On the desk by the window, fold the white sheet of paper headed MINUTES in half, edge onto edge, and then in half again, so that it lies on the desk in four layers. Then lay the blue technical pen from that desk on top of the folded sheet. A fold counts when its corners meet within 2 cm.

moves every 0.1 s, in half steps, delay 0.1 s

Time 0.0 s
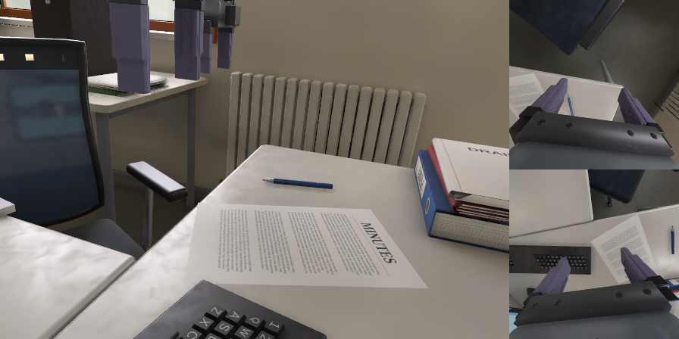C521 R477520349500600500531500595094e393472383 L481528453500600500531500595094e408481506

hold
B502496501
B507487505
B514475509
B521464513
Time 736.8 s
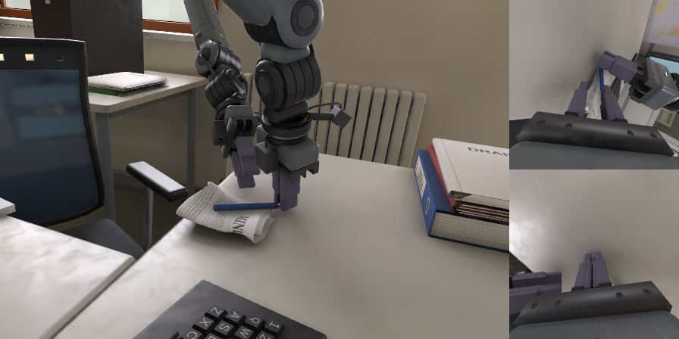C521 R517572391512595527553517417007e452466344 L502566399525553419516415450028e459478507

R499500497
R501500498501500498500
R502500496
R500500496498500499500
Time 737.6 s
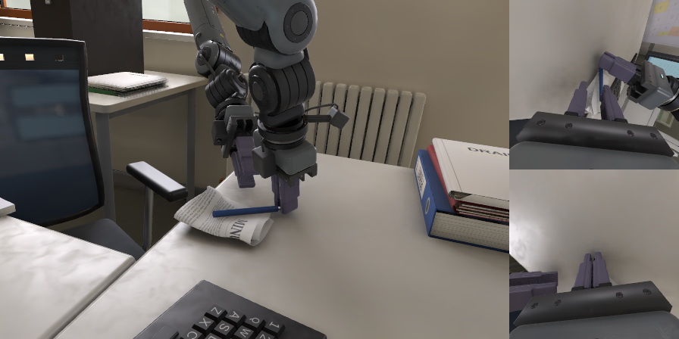C521 R517573389515595528553516417007e452466340 L502566399525553419516415450028e459478507

R500500496498500499500
hold
hold
hold
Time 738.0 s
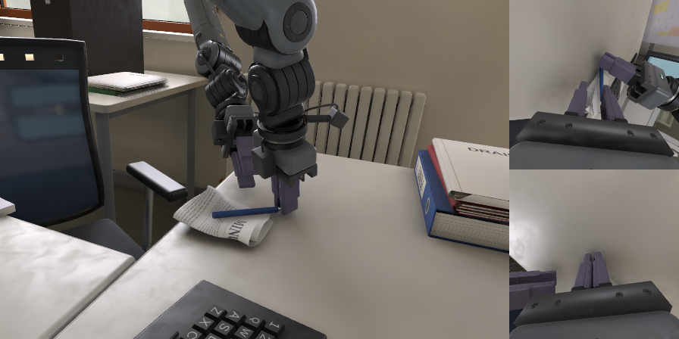C521 R517573389515595527553515417007e452466339 L502566399525553419516415450028e459478507

R501500498500500500509
hold
hold
hold
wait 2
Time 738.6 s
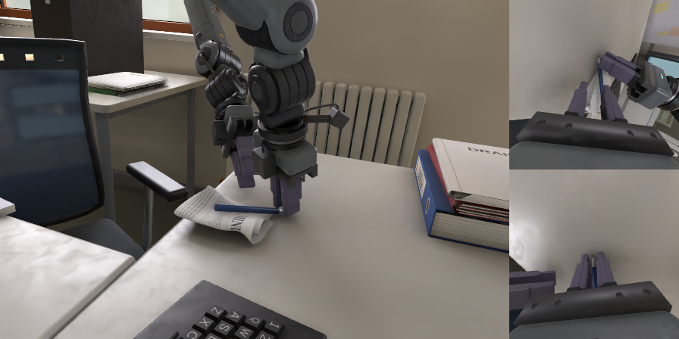C521 R517573388515595527553515417016e452466339 L502566399525553419516415450028e459478507

R500500500500500500504
R500498500498500499500
hold
R500498500498500499500
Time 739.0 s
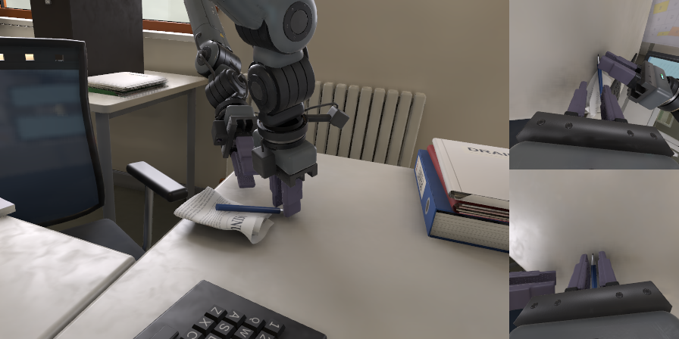C521 R517573389516595527553514417020e452466339 L502566399525553419516415450028e459478507

R500498500498500499507
hold
R499498502500500500507
R499494502
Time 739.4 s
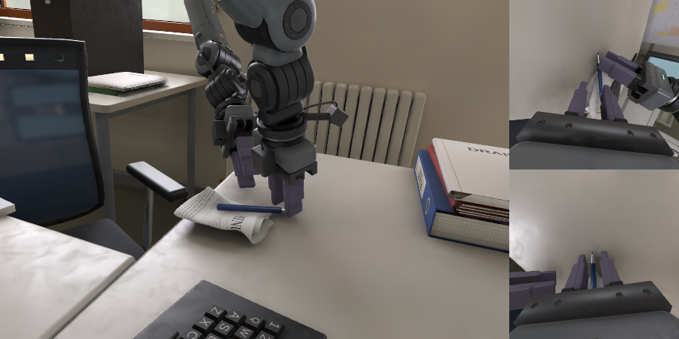C521 R517572388516595526553514416033e452465339 L502566399525553419516415450028e459478507

R500492500499500502506
R499492497
R498490499500498500506
R496490498500498500500
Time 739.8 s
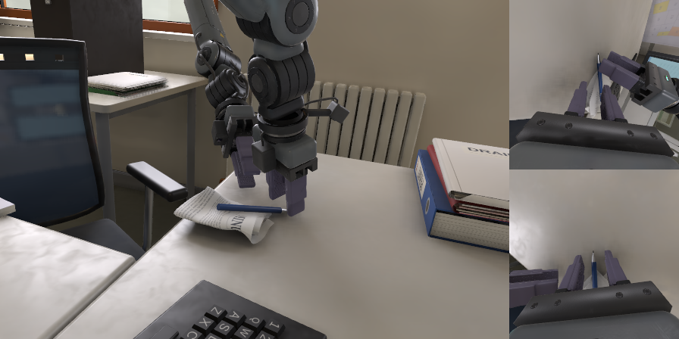C521 R517571389515595525553514417045e452465338 L502566399525553419516415450028e459478507

R495490497500498500505
R495490497
R493492496499500502504
R492494498499500502500
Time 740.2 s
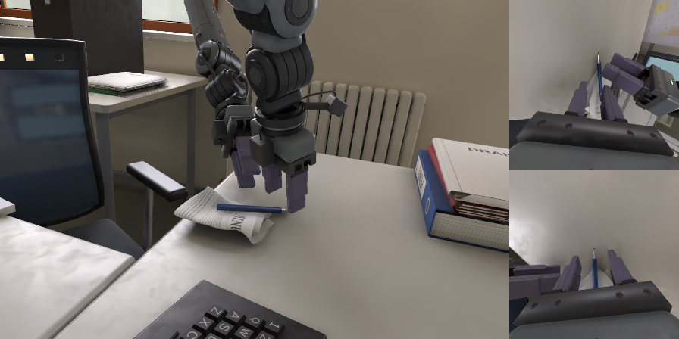C521 R516568388515595526554513417055e452463335 L502566399525553419516415450028e459478507

R492494498
R493494496500498500500
hold
hold
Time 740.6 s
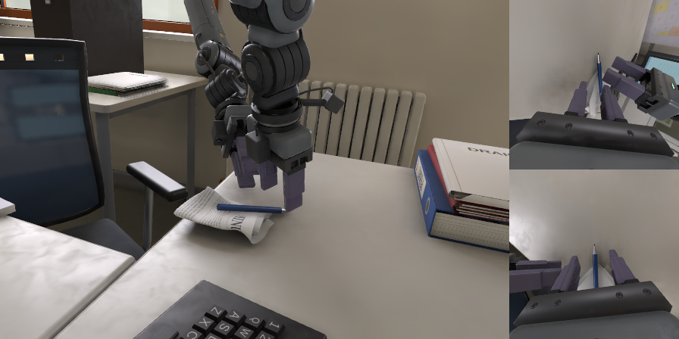C521 R514567387514596525555514418055e452462333 L502566399525553419516415450028e459478507

hold
R502500501500502500497
R504500502499504497496
R504502505500504496500
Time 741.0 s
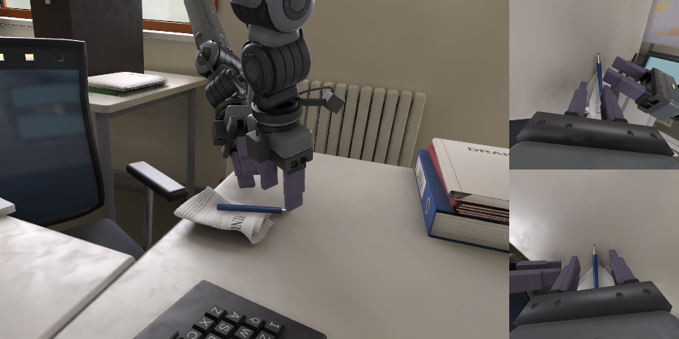C521 R515567387515596525554513417055e452462333 L502566399525553419516415450028e459478507

R506502506500504496500
R507502504500506496496
R509502505498506495500
R507506504498504495496
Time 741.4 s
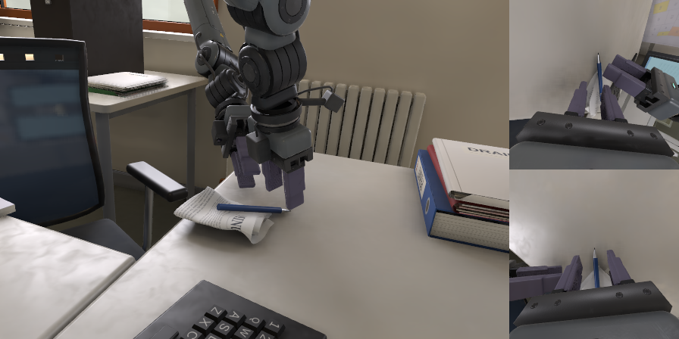C521 R516568388519595524551511415047e452463333 L502566399525553419516415450028e459478507

R504506505498504495500
R504506505500504496496
R507506504501504494500
R507508504499504493496
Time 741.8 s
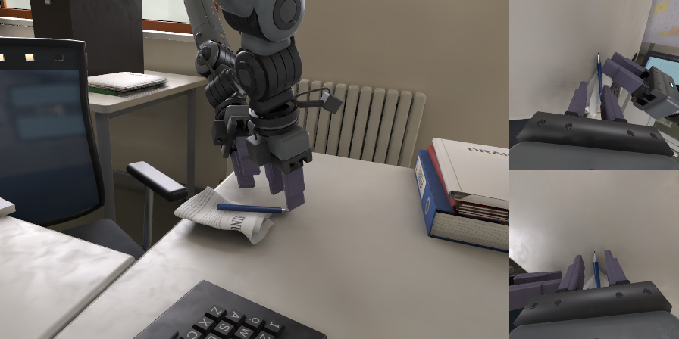C521 R518569389524594523549509413039e451464333 L502566399525553419516415450028e459478507

R505508503499502493500
R504510502498502495496
R503512499498502495500
R502512501498502495496
